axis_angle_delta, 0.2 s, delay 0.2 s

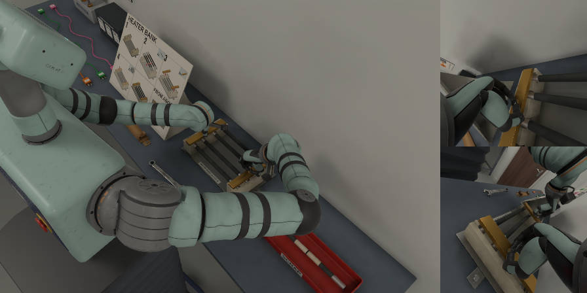R 454 -138 58, 0 0 -100, -4 100 0, 4, tips 14 26 90, 16 48 91, 6 37 60. L 484 88 58, 0 0 -100, -72 -70 -1, 2, tips 15 -28 89, 15 -49 91, 6 -36 59. Base. Camera -109 -540 1011, 46 44 -77, 67 -74 -1

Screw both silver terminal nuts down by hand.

right position: 0.1 -0.2 0.2; rotation: -0.01 -0.01 -1.00 33.8; gripper: 0.0; thumb: 0.1 1.0 -0.3; index: 0.1 -0.9 -0.4; middle: 0.0 0.0 -0.5
left position: 0.1 0.0 0.1; rotation: -0.01 0.01 -1.00 31.1; gripper: 0.0; thumb: 0.0 -0.7 -0.3; index: 0.2 0.9 -0.4; middle: 0.0 0.0 -0.4
base: 0.0 0.0 0.0
